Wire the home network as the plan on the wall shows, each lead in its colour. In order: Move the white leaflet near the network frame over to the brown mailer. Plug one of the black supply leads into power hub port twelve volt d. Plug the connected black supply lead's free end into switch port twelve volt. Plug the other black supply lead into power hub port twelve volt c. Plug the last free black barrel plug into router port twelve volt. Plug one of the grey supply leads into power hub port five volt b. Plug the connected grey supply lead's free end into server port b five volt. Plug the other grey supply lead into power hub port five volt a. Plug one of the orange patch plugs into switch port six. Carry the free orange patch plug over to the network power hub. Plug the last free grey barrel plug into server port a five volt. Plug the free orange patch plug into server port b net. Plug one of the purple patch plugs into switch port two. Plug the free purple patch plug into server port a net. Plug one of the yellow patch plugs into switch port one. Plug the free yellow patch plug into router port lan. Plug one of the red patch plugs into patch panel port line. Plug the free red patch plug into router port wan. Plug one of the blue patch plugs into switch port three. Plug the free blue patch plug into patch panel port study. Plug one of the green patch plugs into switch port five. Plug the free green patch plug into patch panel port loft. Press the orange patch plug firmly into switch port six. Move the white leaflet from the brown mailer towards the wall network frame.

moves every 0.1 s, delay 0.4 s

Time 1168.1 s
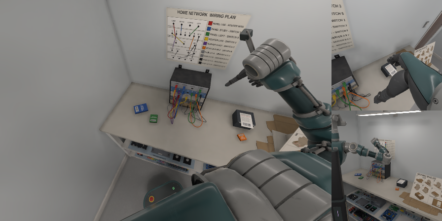C555 R579585348487592537595501532096t515488623i521606624m504606625r488607621l472603603e611577271

B458449502
B458449502
B458449502
B458450501
B459451501
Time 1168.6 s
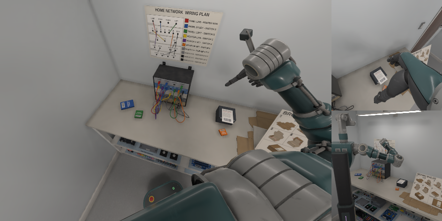C555 R579585348487592537595501532096t515488623i521606624m504606625r488607621l472603603e610577271

B460452502
B462453502
B463455502
B465457501
B467460501
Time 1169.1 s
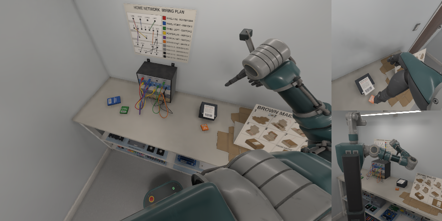C555 R579585348487592537595501532096t515488623i521606624m504606625r488607621l472603603e610577271

B469463501
B472466501
B474469501
B477473501
B480477501
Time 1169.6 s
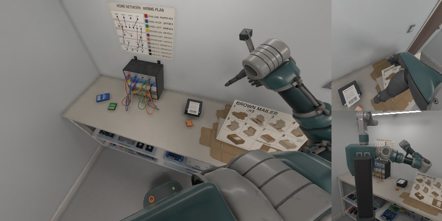C555 R579585348487592537595501532096t515488623i521606624m504606625r488607621l472603603e611577271

B484480501
B487484501
B490488500
B494492500
hold
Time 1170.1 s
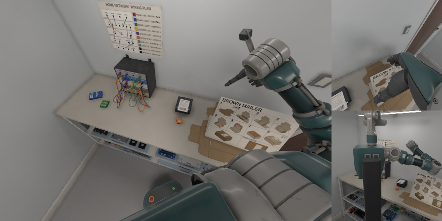C555 R578585348487592537595501532096t515488623i521606624m504606625r488607621l472603603e612577271

hold
hold
hold
hold
hold
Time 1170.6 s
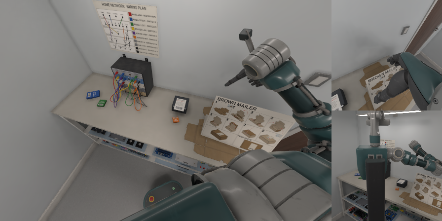C555 R578585348487592537595501532096t515488623i521606624m504606625r488607621l472603603e613577271

R510499506500495500500t500505501i500496501m500499500r500498500l500499501
R522499514500489501500t500512502i500489502m500494500r500493500l500494503
R533502521501485501500t500516501i500485501m500488500r500488500l500491504
R537506524501483501500t500513500i500488500m500488500r500488500
R533513523498482501500t500511500i500490500m500488500r500488500l500494503e498511487
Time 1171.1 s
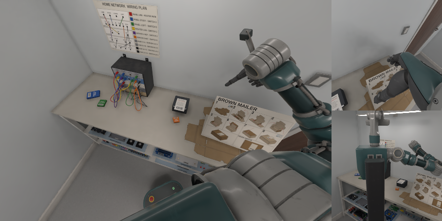C555 R579585348487592537595501532096t515488623i521606624m504606625r488607621l472603603e613577270

R525521519494482502500t500512500i500489500m500488500r500488500l500491502e500503493
R517530515492483502500t500507500i500489500m500488500r500488500l500490502e501499497
R514536512490484501500t500505500i500496500m500489500r500489500
R516536508489485500500t500503500i500496500m500495500r500495500l500495500
R519532504489485499500m500496500r500497500l500496500
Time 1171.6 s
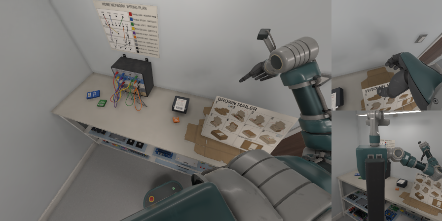C555 R594588359475592529582504557065t515508624i521586626m504589625r488589621l472592608e612585264

R520525499488485499500l500496500
R521518495487485498500t501513498i500492499m500495499
R523513492487486498500t500503500i500498500m500499500
R525512489487486497500t500498500i500502500m500501500
R527511488488486497500
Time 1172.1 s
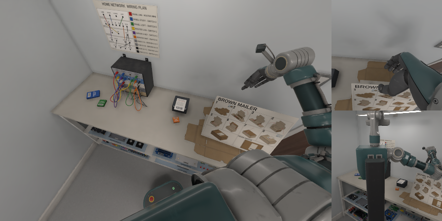C555 R603606363469595503563518576046t515516624i521576626m504577626r488577622l472580609e613583264

R527510488488486496500
R523510488489487496500
R517511489490488496500
R509517488494493497500
R503522487e501504493
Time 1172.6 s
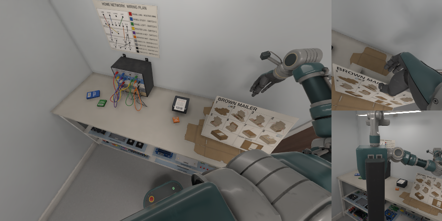C555 R617613358475593474543535583043t515518624i521576625m504576625r488577622l472579609e614576268

R499522487
R498515490
R498508494500500500500
hold
hold
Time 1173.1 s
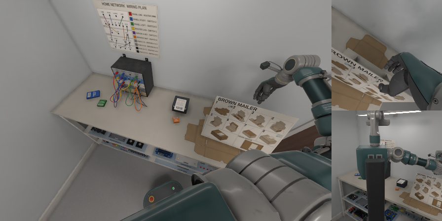C555 R624622352484590460534543584044t515517624i521576625m504576625r488577622l472579609e615574268

hold
hold
hold
R496507494
R493515490
R493519488
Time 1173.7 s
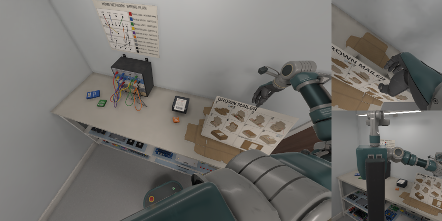C555 R623625350484590460534543584044t515517624i521576625m504576625r488577622l472579609e614576266

R494517490
R496518491
R496516492
R497510494
R498503497
hold
